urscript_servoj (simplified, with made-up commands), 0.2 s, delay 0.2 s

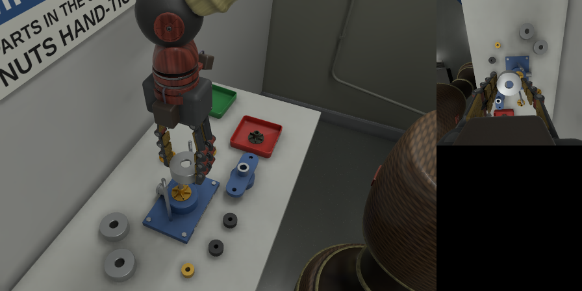R joints -40 17 27 81 1 55 -61, 502 403 202, -1 1 -100, 98 18 -1, 58. Torso joints 261. Camera 230 692 670, 39 -56 -73, -82 -57 0
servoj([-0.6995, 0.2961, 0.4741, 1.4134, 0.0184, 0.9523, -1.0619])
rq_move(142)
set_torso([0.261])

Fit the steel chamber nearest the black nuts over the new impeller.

servoj([-0.6358, 0.3661, 0.4828, 1.3679, 0.0073, 0.9134, -1.1196])
rq_move(153)
